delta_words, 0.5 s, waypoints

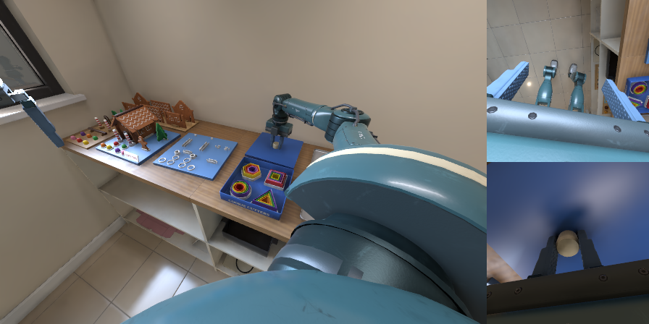R 159 446 656, 1 100 0, 80 -1 -60, 30. L -385 160 210, 0 100 0, 70 0 72, 110. Base. Head -46 40. Camera 482, 0 64 76, 100 0 0

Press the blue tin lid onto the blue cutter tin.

R left 26 up 47 near 60 ccw 1 close 10 L near 1 B500500500
